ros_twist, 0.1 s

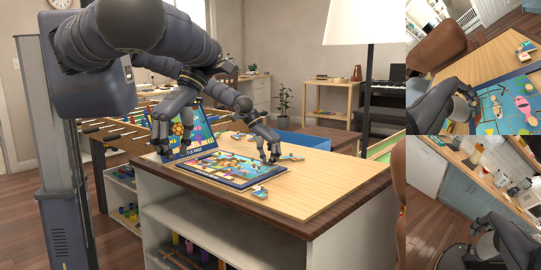R 266 -295 255, 0 0 -100, -81 -59 0, 19, tips 15 30 124, 24 64 125, 6 64 126, -10 41 66, -22 39 59. L 551 194 48, -1 -3 -100, -82 58 0, 5, tips 14 -36 125, 23 -56 125, 6 -56 125, -10 -41 63, -21 -40 57. Base. Camera 328 -1005 473, 0 97 -25, 100 -1 -5

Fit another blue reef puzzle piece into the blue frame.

right_twist: {linear: {x: 0.000, y: 0.000, z: 0.000}, angular: {x: 0.00, y: 0.00, z: 0.00}}
right_gripper: {position: 0.019}
right_thumb: {thumb_x: 0.000, thumb_y: 0.000, thumb_z: 0.000}
right_index: {index_x: 0.000, index_y: 0.000, index_z: 0.000}
right_middle: {middle_x: 0.000, middle_y: 0.000, middle_z: 0.000}
right_ring: {ring_x: 0.000, ring_y: 0.000, ring_z: 0.000}
right_little: {little_x: 0.000, little_y: 0.000, little_z: 0.000}
left_twist: {linear: {x: 0.000, y: -0.001, z: -0.005}, angular: {x: 0.00, y: 0.00, z: 0.00}}
left_gripper: {position: 0.000}
left_thumb: {thumb_x: 0.000, thumb_y: 0.000, thumb_z: 0.000}
left_index: {index_x: 0.000, index_y: 0.000, index_z: 0.000}
left_middle: {middle_x: 0.000, middle_y: 0.000, middle_z: 0.000}
left_ring: {ring_x: 0.000, ring_y: 0.000, ring_z: 0.000}
left_little: {little_x: 0.000, little_y: 0.000, little_z: 0.000}
cmd_vel: {linear: {x: 0.000, y: 0.000}, angular: {z: 0.00}}
